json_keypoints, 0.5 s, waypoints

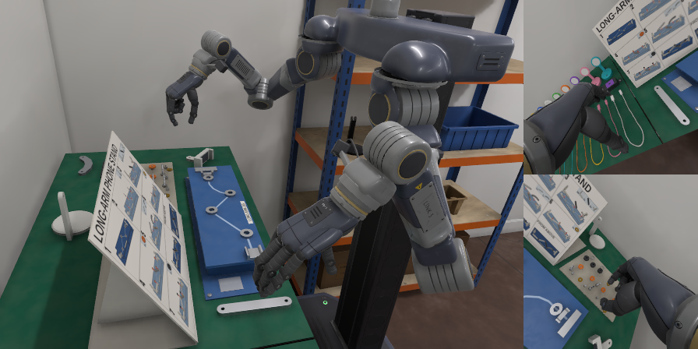R 464 -254 224, -1 0 -100, 97 26 -1, 19, tips 15 22 124, 16 68 125, 6 44 74, -10 40 66, -21 39 60. L 337 398 207, 0 0 -100, -100 0 0, 96, tips 15 12 123, 21 -106 124, 4 -106 125, -13 -107 122, -28 -104 102. Base. Camera 528 809 613, -25 -85 -47, -97 25 6
{"right": {"points": [465.1, -253.4, 343.9, 445.3, -258.5, 224.1, 482.8, -248.5, 223.8], "thumb": [15.1, 22.3, 124.4], "index": [15.7, 68.5, 125.4], "middle": [5.9, 43.7, 74.3], "ring": [-9.9, 40.1, 66.4], "little": [-21.1, 39.1, 60.0]}, "left": {"points": [337.8, 397.4, 327.4, 279.5, 397.7, 207.6, 395.5, 398.0, 207.3], "thumb": [15.1, 12.0, 123.1], "index": [21.1, -105.7, 124.2], "middle": [4.0, -106.2, 125.3], "ring": [-12.5, -106.9, 121.5], "little": [-28.1, -104.4, 102.2]}, "base": [0.0, 0.0, 0.000]}

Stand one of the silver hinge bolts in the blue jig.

{"right": {"points": [508.6, -169.0, 269.6, 498.2, -173.0, 149.6, 518.7, -163.9, 149.6], "thumb": [15.2, 35.0, 122.5], "index": [16.3, 56.7, 123.5], "middle": [6.0, 43.7, 73.3], "ring": [-9.9, 40.0, 65.4], "little": [-21.1, 39.1, 59.0]}, "left": {"points": [337.9, 397.9, 327.2, 279.5, 398.0, 207.4, 395.5, 398.3, 207.1]}, "base": [0.0, 0.2, 0.000]}
